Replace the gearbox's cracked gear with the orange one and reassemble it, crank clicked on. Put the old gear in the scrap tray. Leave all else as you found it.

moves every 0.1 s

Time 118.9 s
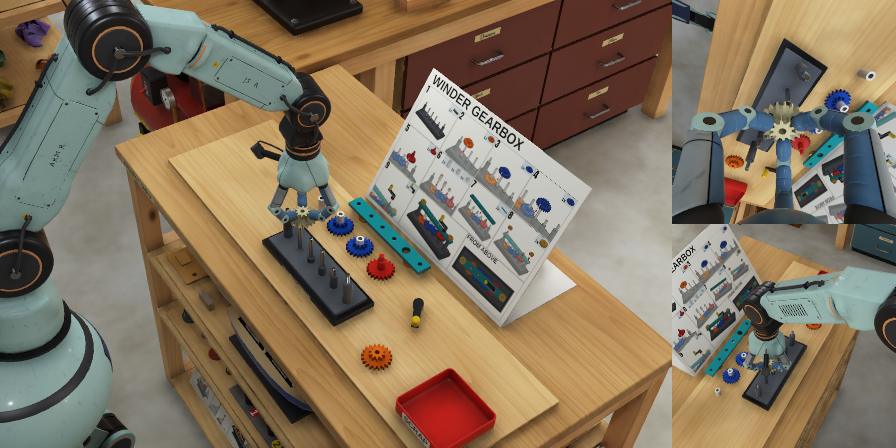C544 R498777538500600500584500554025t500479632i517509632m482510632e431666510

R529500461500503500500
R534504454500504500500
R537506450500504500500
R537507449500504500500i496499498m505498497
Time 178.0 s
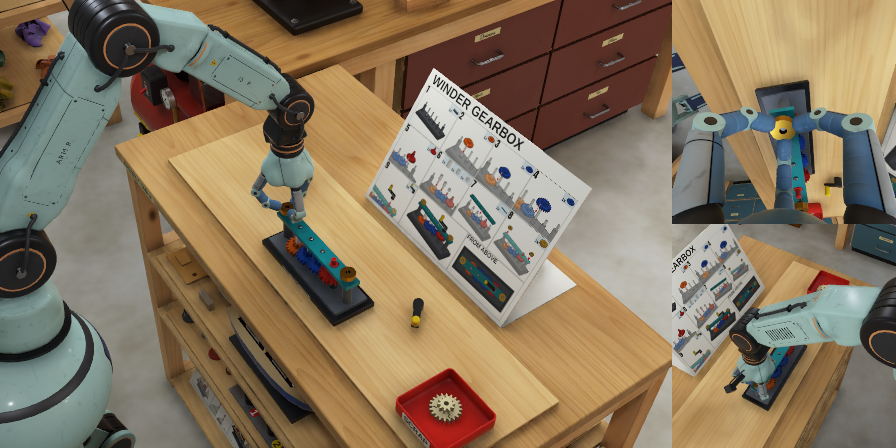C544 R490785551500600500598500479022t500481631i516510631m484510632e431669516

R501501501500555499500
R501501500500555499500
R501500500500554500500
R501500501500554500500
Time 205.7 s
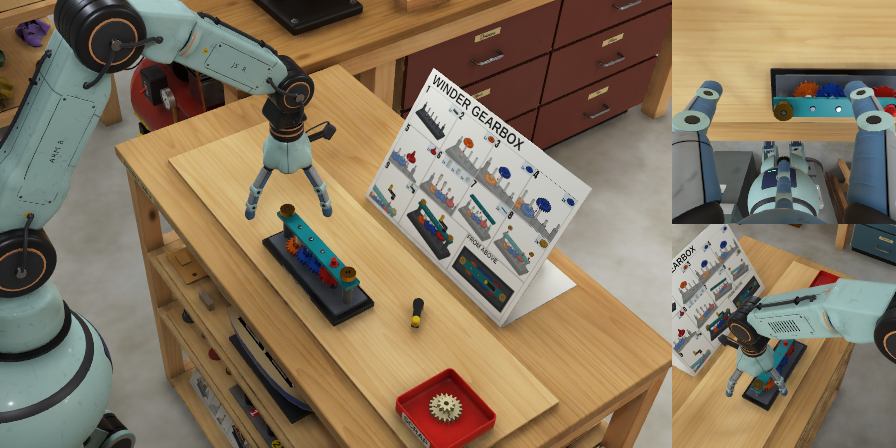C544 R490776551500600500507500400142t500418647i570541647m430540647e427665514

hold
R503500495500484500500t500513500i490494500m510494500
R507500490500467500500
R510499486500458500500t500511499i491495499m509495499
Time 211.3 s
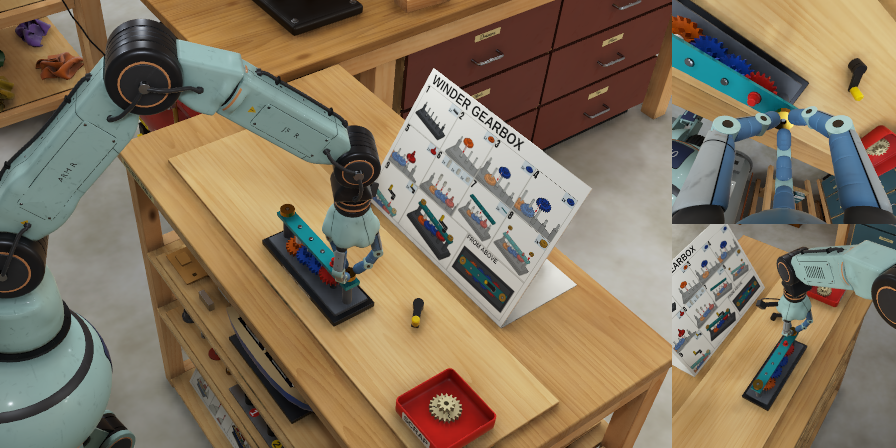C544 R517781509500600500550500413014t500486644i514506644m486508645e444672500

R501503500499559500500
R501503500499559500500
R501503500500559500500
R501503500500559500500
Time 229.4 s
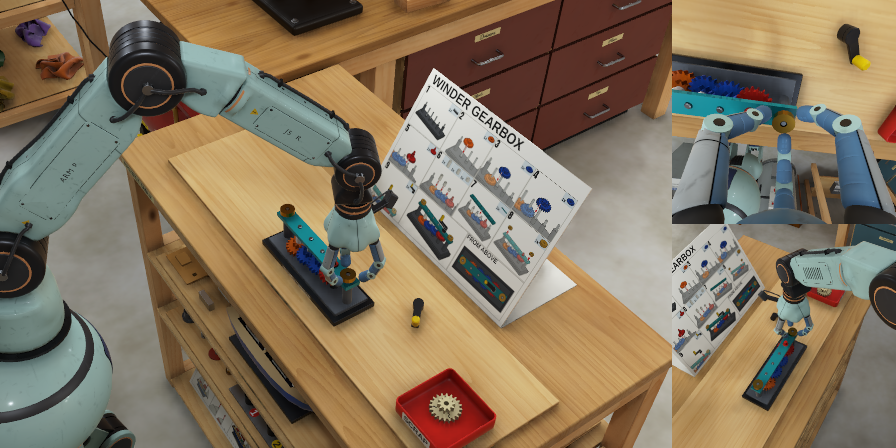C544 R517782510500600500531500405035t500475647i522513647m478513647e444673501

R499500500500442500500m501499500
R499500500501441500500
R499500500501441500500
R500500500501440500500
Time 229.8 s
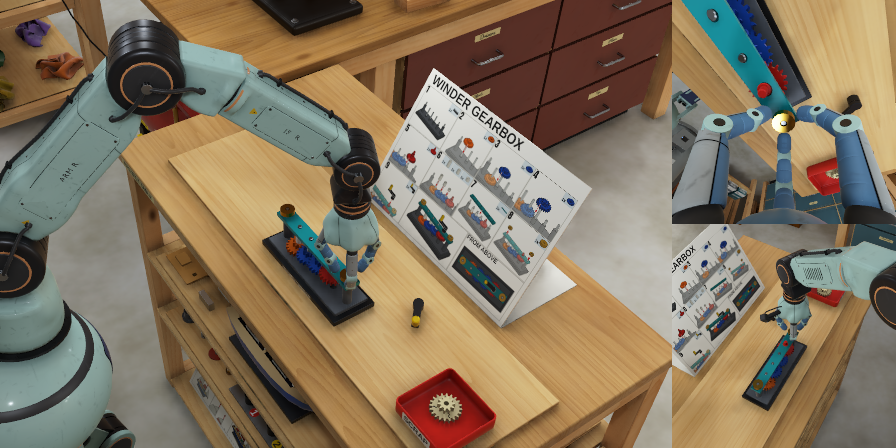C544 R517782510500600500589500455034t500475647i522513647m478513647e444673501

R500500500500441500500
R500500500500441500500
R499500500501442500500
R499500500501442500500
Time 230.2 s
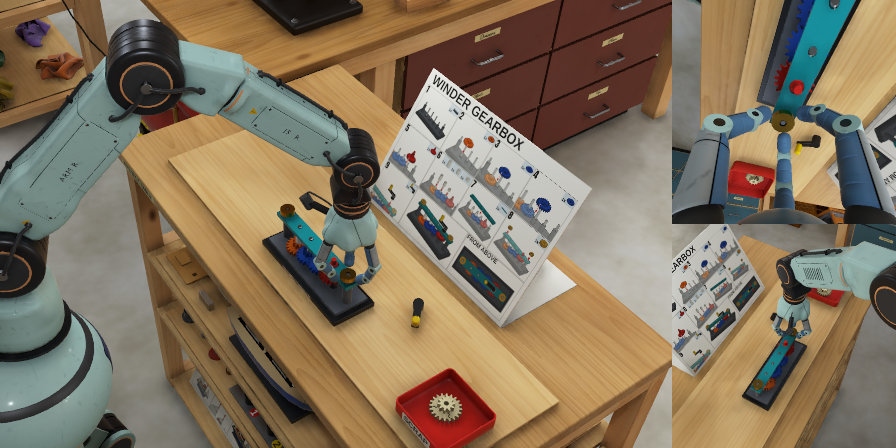C544 R517782510500600500586500551034t500475647i522513647m479513647e444673501

R500500499500441500500
R500500499500441500500
R500500500501441500500
R500500500501441500500t500505500i495497500m505497500
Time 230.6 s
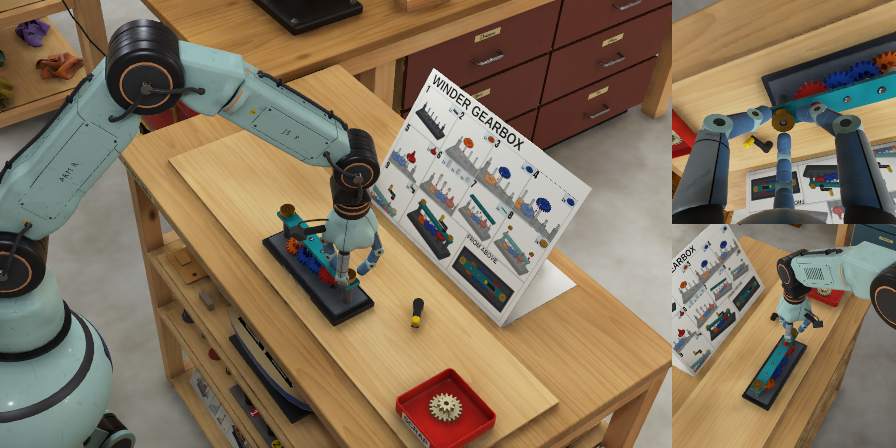C544 R517782509500600500513500599033t500475647i521513647m479513647e444673500

R500500499500441499500
R500500499500445499500t500505500i495497500
R500500500500463500500t500504499i495497498m505497498
R500500500500487500500t500507497i491494495m510494495
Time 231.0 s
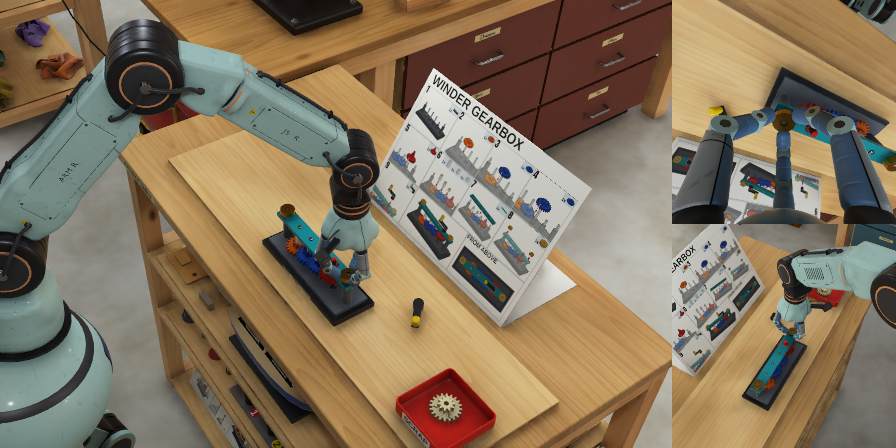C544 R517782509500600500449500586023t500480647i516510647m482509647e444673500

R500500500500519500500t500511495i487492493m515492492
R500500500500546500500t500510495i489493494m514494493
R500500501500557500500i488494494m513493493
R500500501499559500500t500510496i486495494m513491493
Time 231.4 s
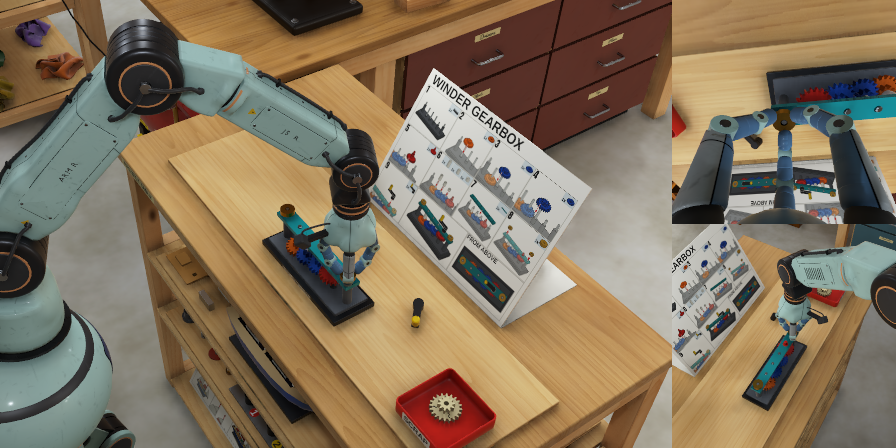C544 R517782509501600500515500599021t500482646i517507646m484511646e444672500

R500500501499559501500t500511495i484495492m514489492
R500500501500558500500
R500501501500559500500i485496493
R501501501500559500500
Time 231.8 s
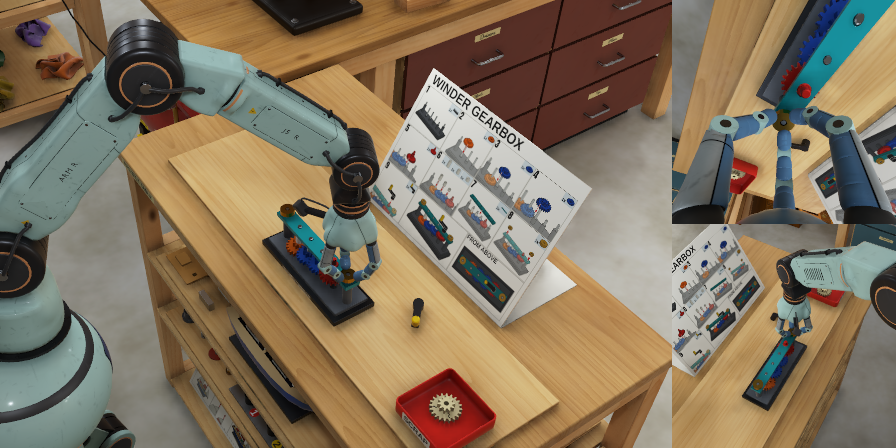C544 R517782510500600500586500551020t500482646i515507645m484510646e444673501

R501501501500559500500t500506497i491499496m510492494
R501501501500560500500t500503499i495502499m506495497
R501501500500559500500
R501501500500558500500
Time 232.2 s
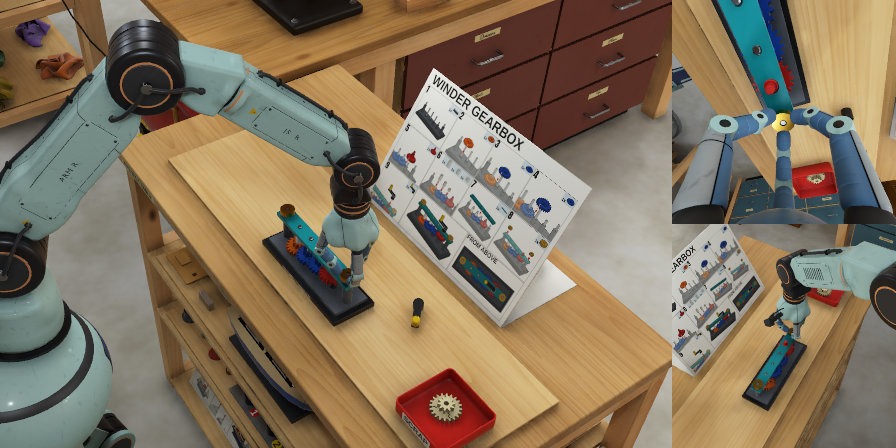C544 R517782510500600500593500464021t500481646i515508646m483509646e444673501

R501501500499559500500
R501501500499560500500
R501501500500558500500t500505498i494500498m509494496
R500501499500559500500t500506497i493499497m511493494
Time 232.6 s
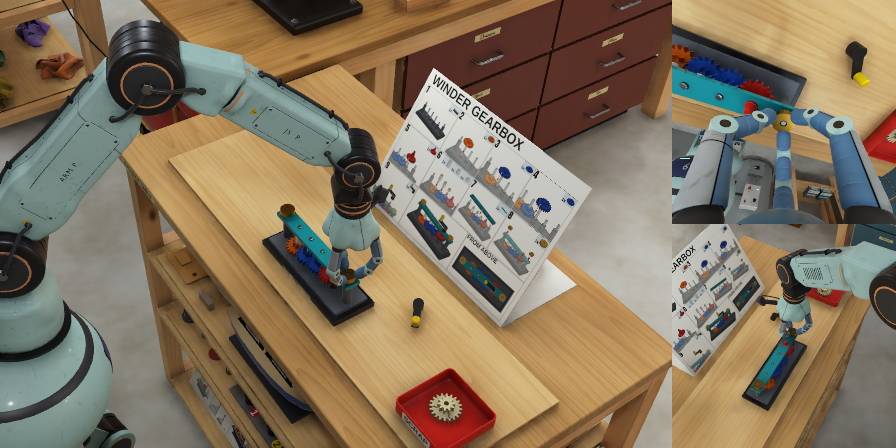C544 R517782510500600500531500405021t500482646i515509646m482510647e444673501

R500501499500560500500t500507497i492498497m512492494
R500501500500559500500i491498496
R500501499499559500500m512492494
R500501499499559500500
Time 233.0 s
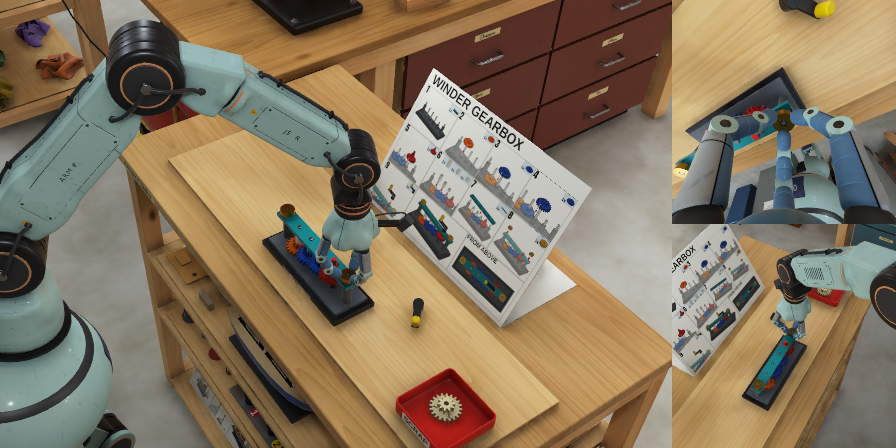C544 R517782509500600500444500417020t500482645i515509645m483510646e444673500

R500501500500559500500t500505498i493500498m510493495
R500501500500555500500t500502499i496501499m508494496
R500501500500534501500
R500501500500512500500
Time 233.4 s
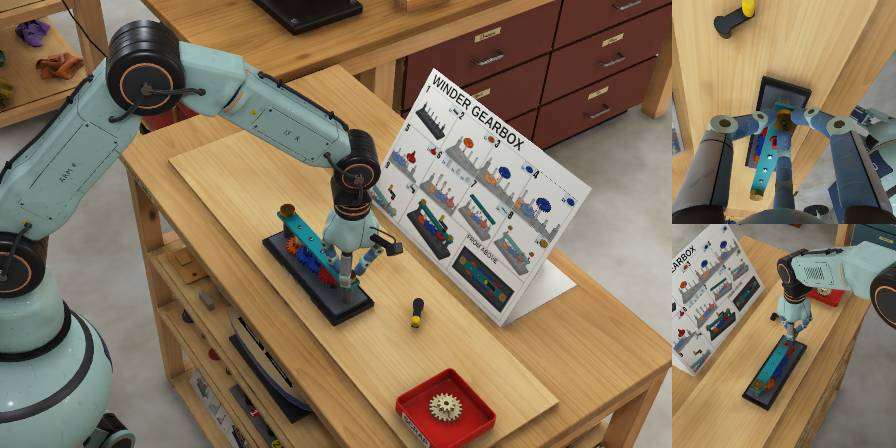C544 R517782509500600500406500467021t500482645i515509646m483510646e444673500

R500501500500502500500
hold
Ri496501499m506495497
R500501500500503500500t500501500i499500500m502498499
R500501500500502500500t500499500i501501500m499501500
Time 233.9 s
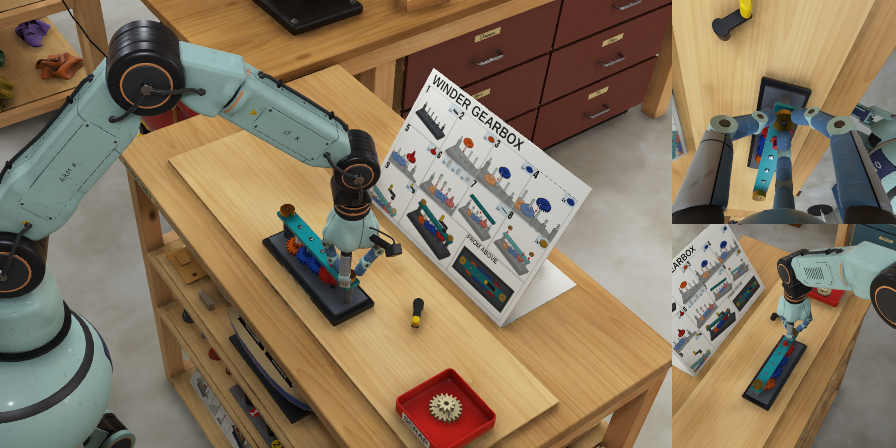C544 R517782509500600500405500469022t500481646i516509646m483510646e444673500

R501501500500482500500t500497500i503502500m497501500
R501501500500460500500t500496500i503502500m497501500
R500500501500450500500m498501500
R500500501500449500500t500499500m499501500
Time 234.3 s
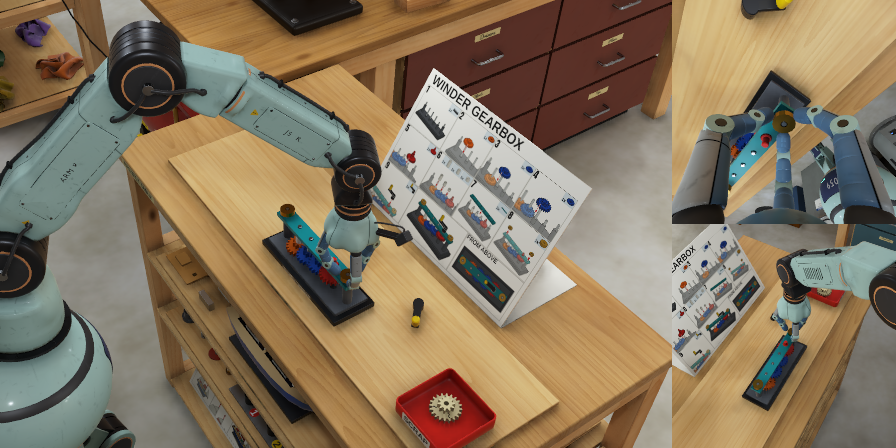C544 R517783509500600500430500428029t500477646i519511646m479511647e444673500

R500500500501449500500i502501500
R500500500501449500500t500499500
R500500500501449500500t500498501
R500500501500450500500i501501501m500501500
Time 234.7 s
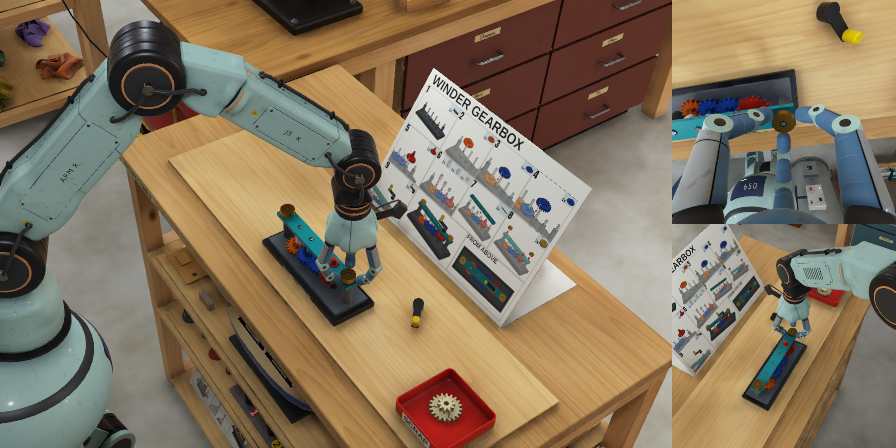C544 R517783509500600500500500400032t500477646i520512646m479512647e445673500

R500500501500449499500i501501501
R500500501501449500500t500505500i497498500m505498500
R499500500501450500500i496497500
R500500500500453500500t500505500i496497500m504497500
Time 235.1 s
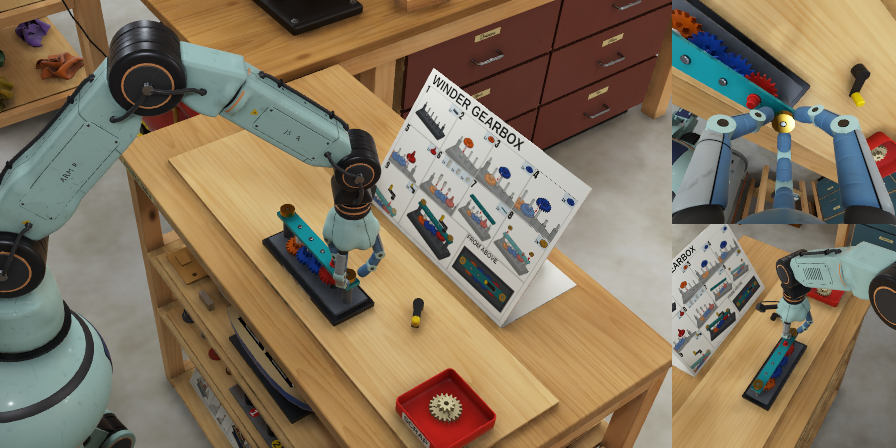C544 R517783510500600500570500429027t500479647i519511647m481511647e444673501

R500500500500468500500t500501499i497498499m504498498
R500500500500487500500t500506497i492496496m509495495
R500500500500511500500t500509496i489494494m513494493
R501500500500529500500t500507497i492496496m510495495
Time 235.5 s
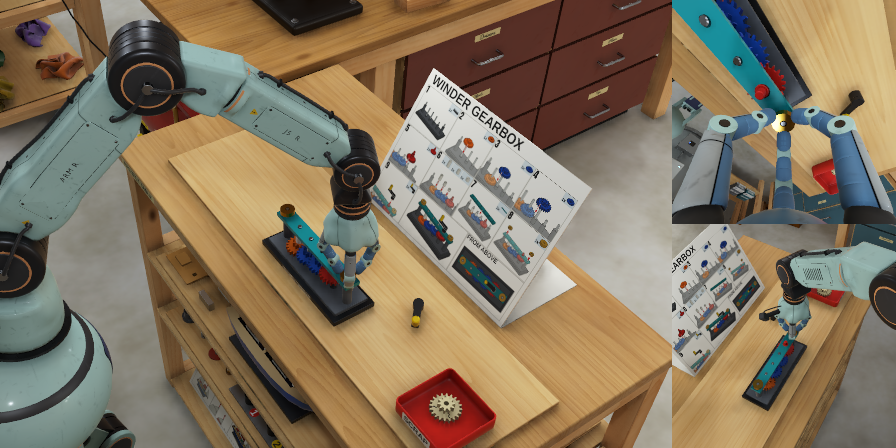C544 R517783510500600500583500445022t500481646i516508645m483510646e444673501

R501499500500537500500
R501499500500538500500i491497496m510494495
R501500500500538500500t500508496i490496495m511493494
R501500500499538500500t500509496i488495494m513492493
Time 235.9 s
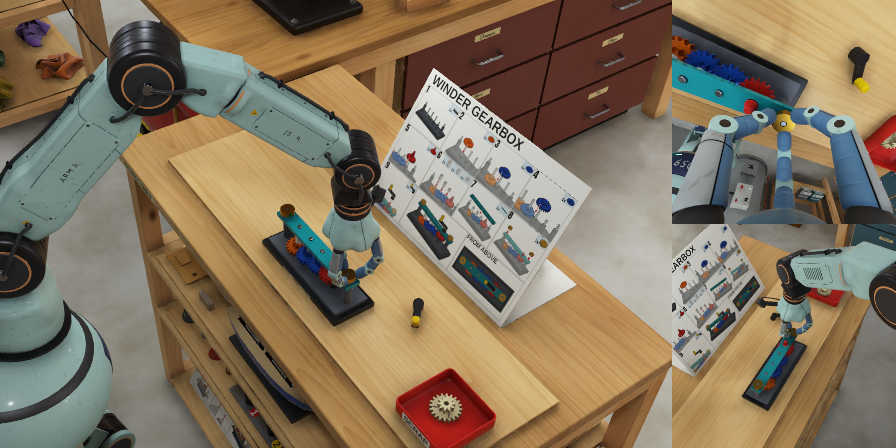C544 R517783509500600500547500412021t500481646i516508645m483510646e445673500

R501499500499538500500t500509495i487495493m514491492
R500499500500538500500
R500500500500538500500i488495494
R500500500500536500500t500506497i490497495m511491493
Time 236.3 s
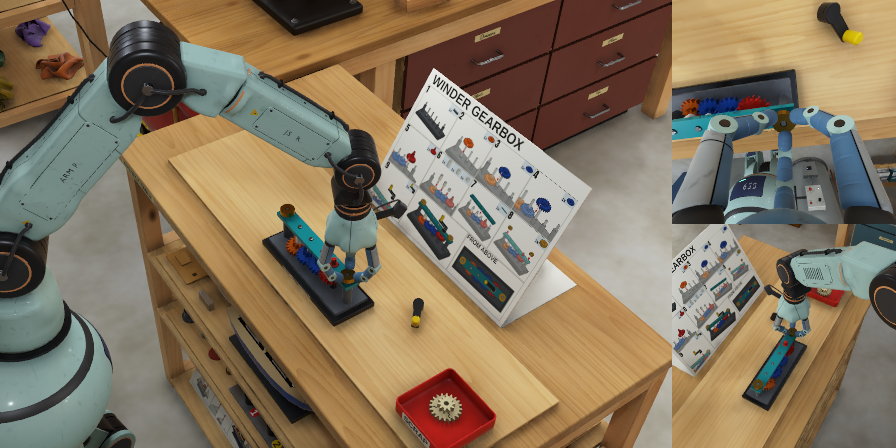C544 R517783509500600500484500401020t500483644i516507645m484511646e445673500

R500500500500523500500t500503499i492499497m508492495
Ri491500497m508491495
Rt500499500i495504499m503493497
hold
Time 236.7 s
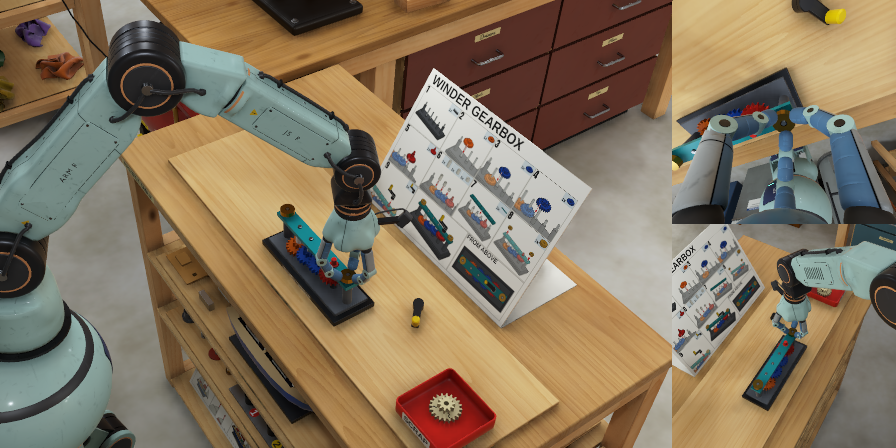C544 R517782509500600500465501406021t500482645i516507645m484512646e444673500

Ri497502499m503495498
Rt500501500i500498500m501499500
R501500501t500501500i502498500m499501500
R501499500t500498500i504499500m497502500
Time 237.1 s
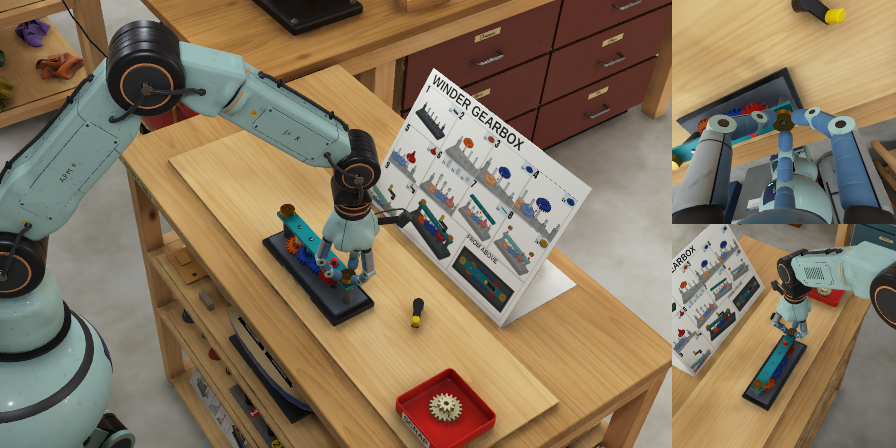C544 R517782509500600500465500406022t500482645i515510645m484512646e444673500

R500498500t500497500i504499500m497502500
R500492500t500497500
R502487500t500497501i503502501m498500501
R512489496504498499500t500497501i502503501
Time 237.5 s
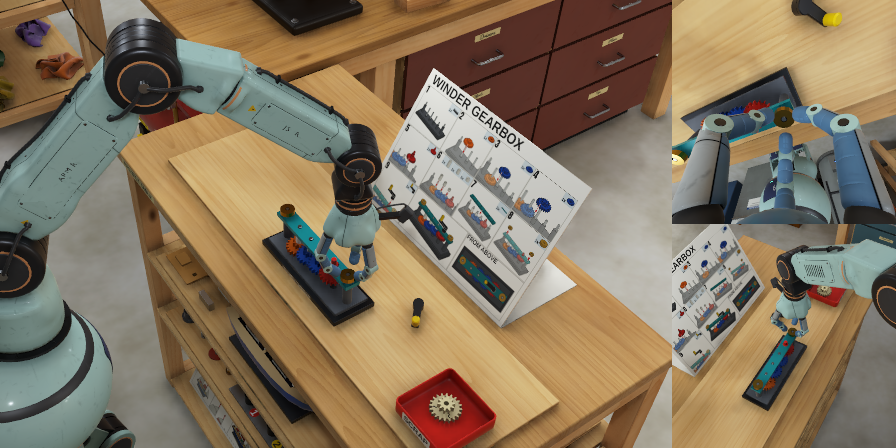C544 R518779509500600500465500406029t500478645i519509645m480514646e443672500

R524495492510496498500t500497501i502503501m498499500
R537503488514494497500t500498501
R546509486516493496500
R547512486516494495500t500499501i501501501
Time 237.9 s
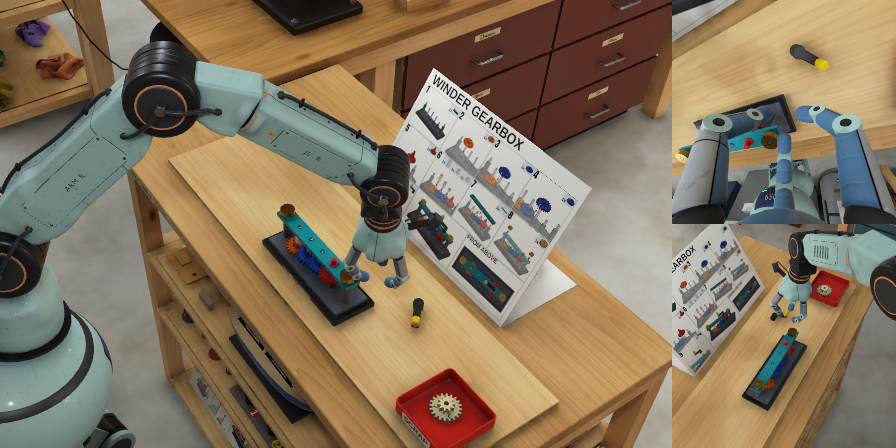C544 R532779505503598519473519406033t500475646i521512646m479513646e452679493

R544513488515494495500
R534515492512495496500
R522517497509497496500
R511517503505499497500
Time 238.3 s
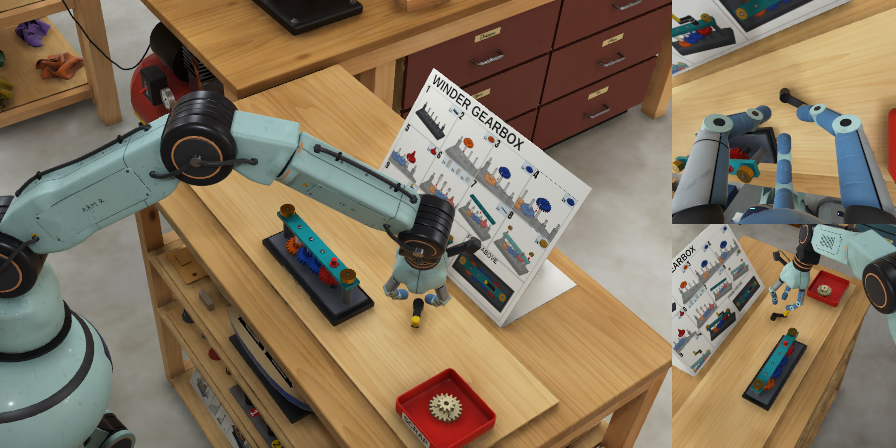C544 R547786501507593536481537409034t500475647i522513647m478513646e463693486

R504517507
R501517508
R501514506
R500508503
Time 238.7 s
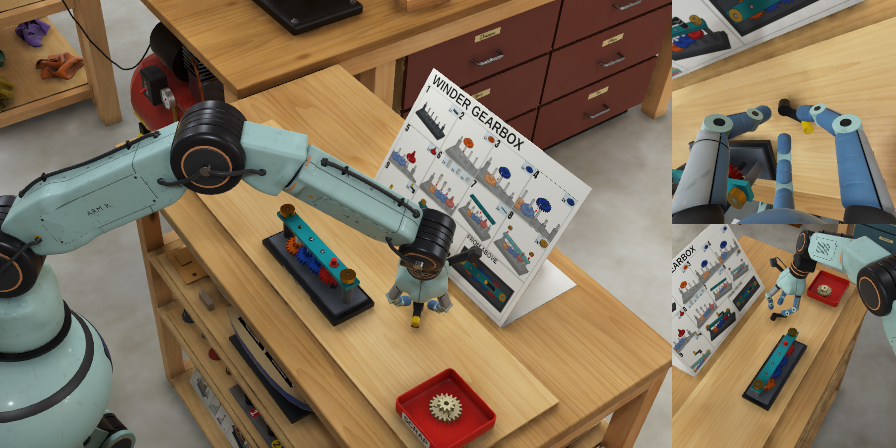C544 R549793504508592538482538409034t500475647i522513647m478513646e466697487

hold
R500500500
hold
R500501500
R500504502
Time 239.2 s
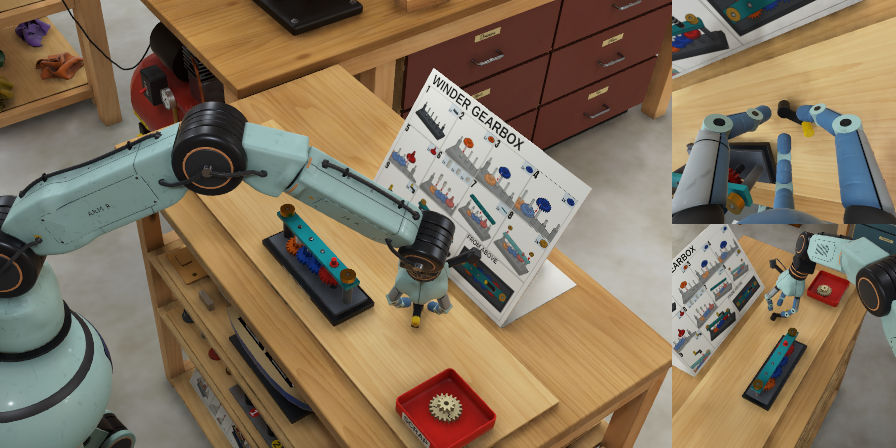C544 R549793505508592538482538409034t500475647i522513647m478513646e466697487

R500508503
R501512505500499499500
R501515506
R501514506500500499500
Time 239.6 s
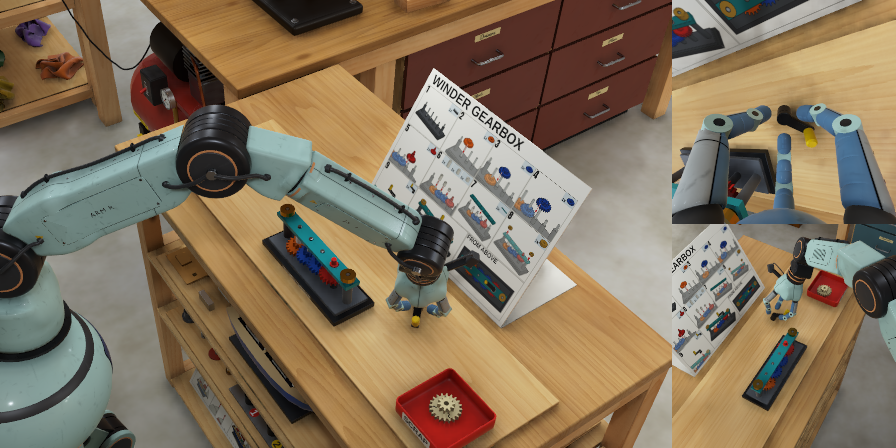C544 R549797506508592538483538409034t500475647i522513647m478513646e467699488

R501510505500500499500t500507500i494497500m504497501
R501505503t500505499i496498499m503498500
R500502501t500510496i487493494m511493495
R500501500t500505500i495497500m504498500
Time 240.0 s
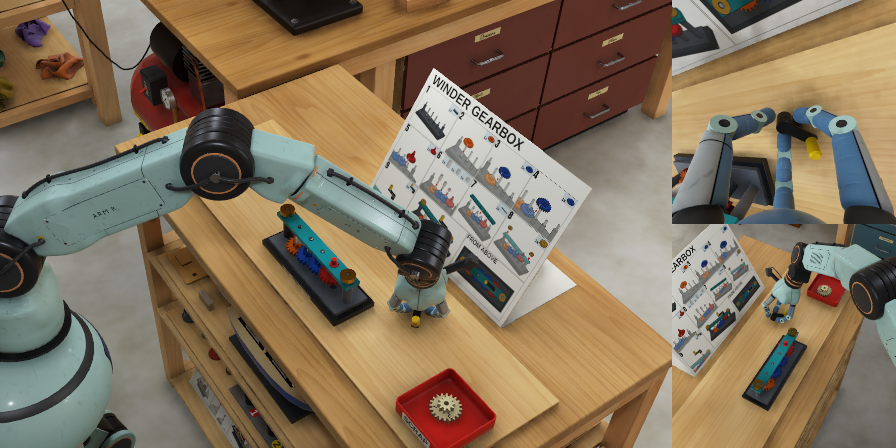C544 R549801508509592538483539409022t500481645i516509645m483510645e468701489

Rt500502501i498499501m502499501
Rt500503498i495497497m506497497
Rt500516490i479488485m521488486
Rt500526482i468482472m532481473
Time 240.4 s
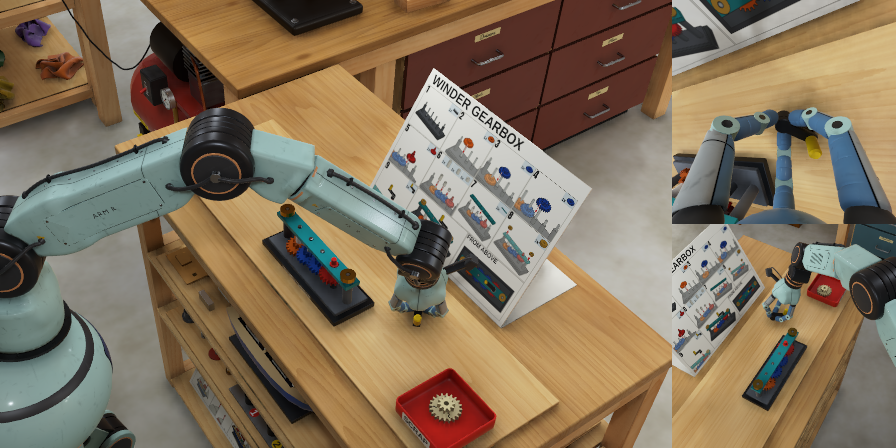C544 R549801508509592538483539409015t500484645i513507644m486508645e468701489

R500499500t500527482i468482471m532481472
R500492500t500526483i469482473
R500484500
R500477500m531481473
